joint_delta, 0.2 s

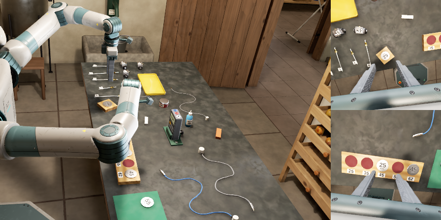R joints 100 21 -93 100 -80 90 -103, 574 -40 102, -1 -1 -100, 2 -100 1, 64. L joints 120 59 -103 110 -72 96 -129, 532 358 194, 1 0 -100, 2 -100 0, 64. Torso joints 615. Camera 382 -1207 1072, 24 80 -56, 97 -19 13

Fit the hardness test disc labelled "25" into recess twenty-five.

R467480482482460472498500 L490509496512490495504500
